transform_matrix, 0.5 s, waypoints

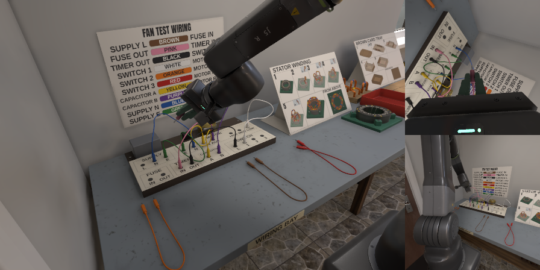R 588 217 1072, 78 34 -52, 27 56 78, 10. Base. Camera 29 431 1335, 78 -38 -49, -48 -88 -9
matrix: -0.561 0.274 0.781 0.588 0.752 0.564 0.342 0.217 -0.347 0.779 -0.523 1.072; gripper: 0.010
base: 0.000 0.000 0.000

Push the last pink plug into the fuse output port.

matrix: -0.339 0.302 0.891 0.599 0.778 0.622 0.085 0.234 -0.529 0.722 -0.446 1.078; gripper: 0.000
